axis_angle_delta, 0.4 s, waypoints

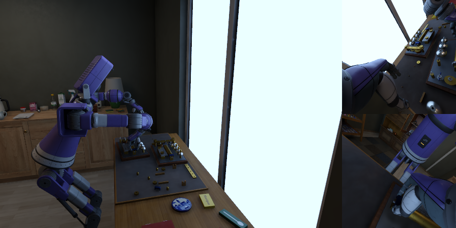R 392 39 83, 1 1 -100, -100 -8 -1, 17, tips 15 24 124, 15 67 125, 6 45 63, -10 44 56. L 471 429 204, 0 0 -100, -87 50 0, 70, tips 15 -4 124, 24 -89 125, 7 -89 125, -10 -40 66. Base. Camera 274 -1424 748, 25 93 -27, 97 -26 0

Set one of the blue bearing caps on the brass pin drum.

right position: 0.0 0.1 -0.2; gripper: 0.1; thumb: 0.2 1.5 -0.3; index: 0.2 -1.3 -0.4; middle: 0.0 0.0 0.0; ring: 0.0 0.0 0.0
left gripper: 7.0; thumb: 0.0 0.0 0.0; index: 0.0 0.0 0.0; middle: 0.0 0.0 0.0; ring: 0.0 0.0 -0.1
base: 0.0 0.0 0.0
